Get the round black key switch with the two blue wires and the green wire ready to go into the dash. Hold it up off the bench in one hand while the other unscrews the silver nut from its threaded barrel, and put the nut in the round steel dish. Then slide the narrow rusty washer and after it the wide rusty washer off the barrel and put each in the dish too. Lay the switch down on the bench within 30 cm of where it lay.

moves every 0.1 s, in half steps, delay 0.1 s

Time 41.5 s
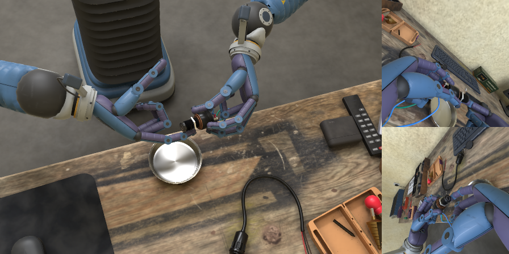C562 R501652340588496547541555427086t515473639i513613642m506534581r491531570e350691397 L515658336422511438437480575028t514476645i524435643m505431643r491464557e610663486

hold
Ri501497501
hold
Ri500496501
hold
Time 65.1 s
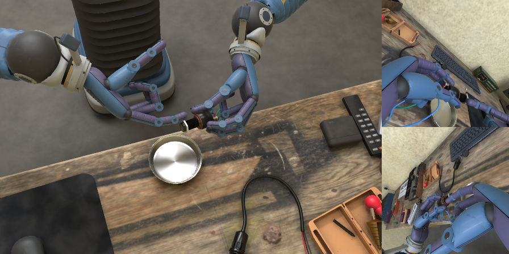C562 R498646346592506538529554421083t515473639i514607643m506534581r491531570e337669396 L515658336422511438437480575027t513476645i525435643m505432643r491464557e610663486

R493526496506498489500
R498522486506494489500i501504499
R501516476505490491500i501505499
R505504473503488495500
R508492472500486500500i501503500
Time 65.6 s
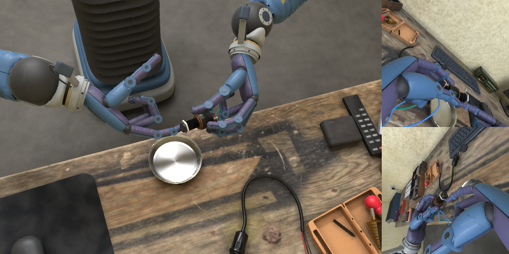C562 R497652342591497542537555425085t515473639i514611642m506534581r491531570e337678398 L515658336422511438437480575027t514476645i525435643m505432643r491464557e610664486

R509480478497488505500i501501500
R509472487495492509500
R508468497493496512500i501498500
R505466507493500512500i501497501
R500470518493506510500
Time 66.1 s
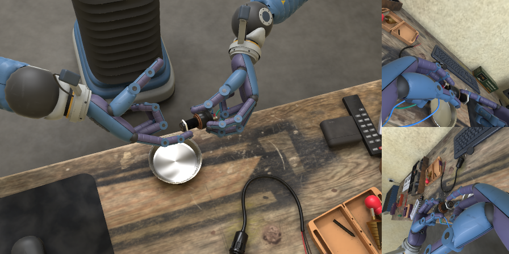C562 R499647338587504549539555426086t515473639i516614641m506534581r491531570e345675394 L515658336422511438437480575027t514476645i525435643m505432643r491464557e610664486

R496478525494510508500i500497501
R493486530496512503500i499497501
R491498534498514499500
R488512527501512494500e467506512
R487520520503508490500i498499500
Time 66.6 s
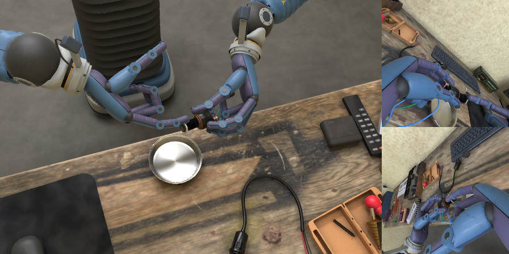C562 R498645345591509539529554421084t515473639i516610643m506534581r491531570e339669395 L515658336422511438437480575027t513476645i525435643m505431643r491464557e610664487

R489528508506504489500i498500499
R493526496507500488500i499502499
R498522483506494489500
R501516476505490491500i500505499
R507504474503486495500
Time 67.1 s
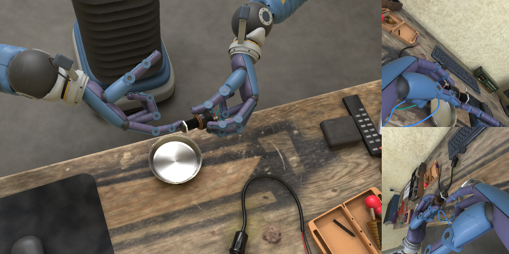C562 R496651343592498540534554423084t515473639i514609643m506534581r491531570e335676398 L515658336422511438437480575027t514476645i525435643m505431643r491464557e610664486

R507492474500486500500i501503499
R509480478497488505500
R510474485495492509500i502500500
R508468497493496512500
R505466507493502512500i502498501
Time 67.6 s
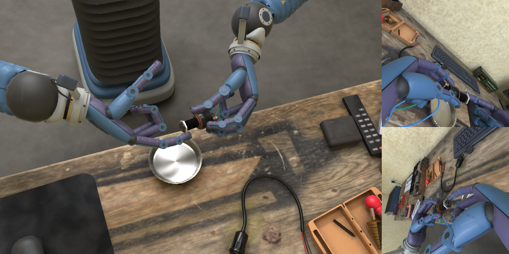C562 R498650338587500549541555427086t515473639i514614641m506534581r491531570e344677395 L515658336422511438437480575027t514476645i525435643m505432643r491464557e610664486

R500468518493506510500i501497501
R495476527494510508500i500497501
R492488532496512503500i499497501
R492498532498512499500
R488512527503512495500
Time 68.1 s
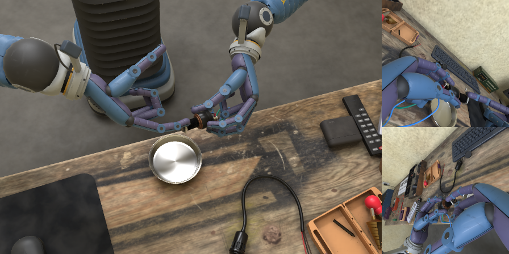C562 R498644343590509542531554422085t515473639i516611642m506534581r491531570e341668394 L515658336422511438437480575027t513476645i525435643m505431643r491464557e610664486

R489520521505510491500
R489528508506504489500i498500500
R494526495507498488500i499501500
R498524483506494489500i499503499
R501516476505490491500i500505499
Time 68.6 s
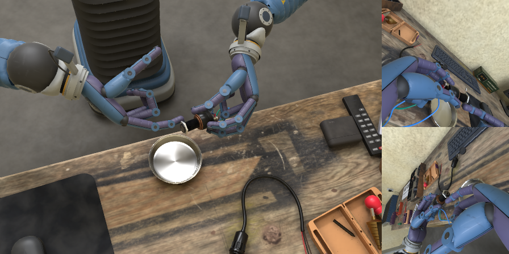C562 R496650345592500538532555423083t515473639i514607643m506534581r491531570e335674397 L515658336423511438437480575027t514476645i525435643m505431643r491464557e610664486

R505502473503488495500i500504499
R507492474500486500500i501503499
R508482480497488505500
R508478484496492507500i502500500e532478485
R505482494497496505500i502499500e521482491
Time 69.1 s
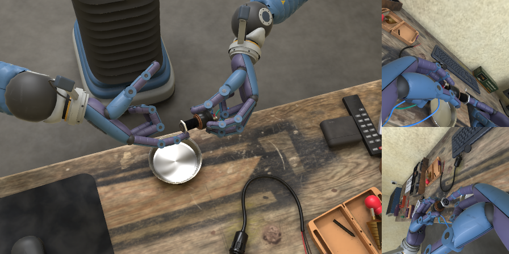C562 R497651338588499548540555427086t515473639i514613641m506534581r491531570e343679396 L515658336422511438437480575027t514476645i525435643m505432643r491464557e610664486

Ri501498500
hold
R497496501i500497501
hold
hold
Ri499497501
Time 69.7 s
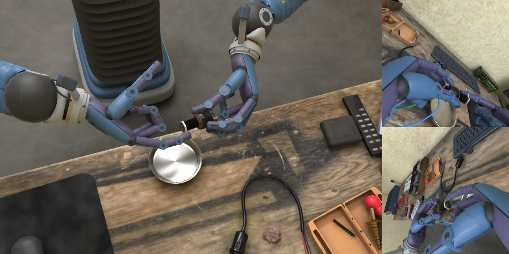C562 R498649337587501549540556427085t515473639i516613641m506534581r491531570e345676395 L515658336422511438437480575027t514476645i525435643m505432643r491464557e610664486

hold
Ri499496501
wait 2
R500482504497500505500i500496501
R503470508494502511500
R502466517493506510500i500495502
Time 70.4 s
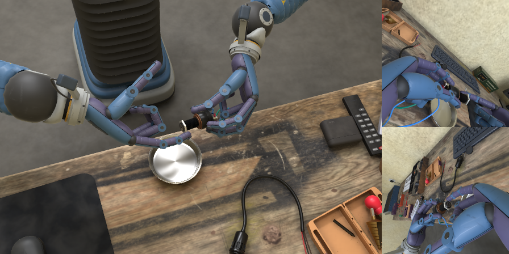C562 R498649338587502549540556427085t515473639i515612642m506534581r491531570e345675394 L515658336422511438437480575027t514476645i525436643m505432643r491464557e610664487

R499474527494508508500
R494484533495510504500
R490494533498512499500
R488508527500512496500i500502499
R489518521502510492500i500503499
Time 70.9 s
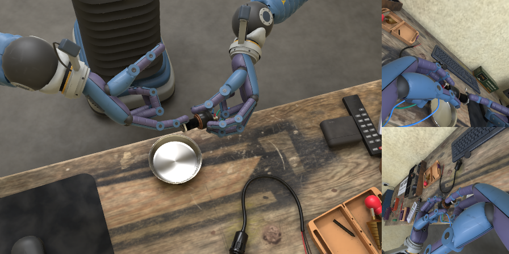C562 R498644343590509543531554422083t515473639i515607644m506534581r491531570e339667395 L515658336422511438437480575027t514476645i525435643m505432643r491464557e610664486

R490526511506506489500i500503499
R494530499507500488500i500503499
R496524486506494489500 Lt504467496i497516494
R499518477505490491500i500505498
R505504473503488495500i500504499
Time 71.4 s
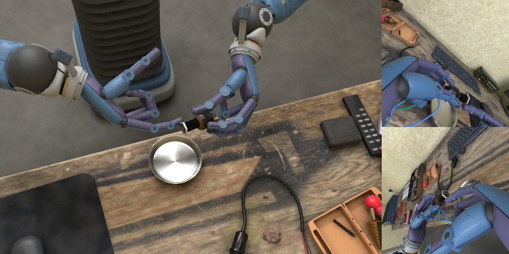C562 R496651344592499539533554423084t515473639i515609643m506534581r491531570e335675398 L515658336423511438437480575027t514476645i525435643m505431643r491464557e610664486

R508494472501486498500i500504499
R510482476498488504500i501502500
R511476483495490509500
R507468495494496511500i501499500
R506466505493500512500i501497500
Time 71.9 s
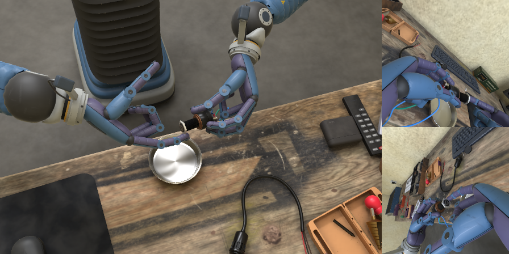C562 R497650338587500549540555427086t515473639i515614641m506534581r491531570e344677395 L515658336422511438437480575027t514476645i525435642m505432643r491464557e610664486

R501470516493506510500i501496501
R498474526494510508500
R493484530495512504500i500497501e473474504
R491496534498512499500i499498501
R487510529500512496500
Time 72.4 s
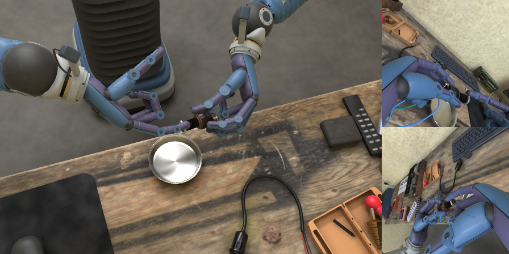C562 R498644341589509544533554423085t515473639i516612642m506534581r491531570e341667394 L515658336422511438437480575027t514476645i525435642m505432643r491464557e610664487

R488520523504508493500
R490526511506504489500
R494528499507500488500i499501499
R497524485506496489500i499502499
R500516475505492491500i499504499
